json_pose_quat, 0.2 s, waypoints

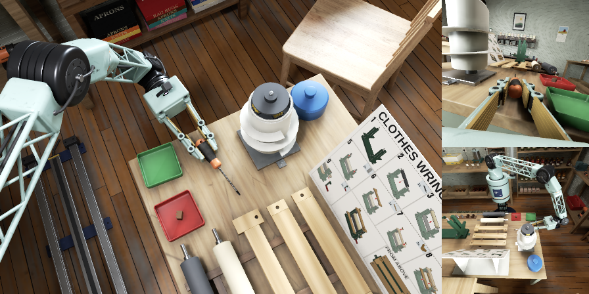R 672 401 19, 18 -98 -9, -98 -18 -1, 33. Camera 599 -61 1034, 10 40 -91, 90 -42 -8
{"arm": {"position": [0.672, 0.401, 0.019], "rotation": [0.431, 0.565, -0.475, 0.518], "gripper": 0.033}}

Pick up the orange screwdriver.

{"arm": {"rotation": [0.431, 0.568, -0.477, 0.515], "gripper": 0.000}}
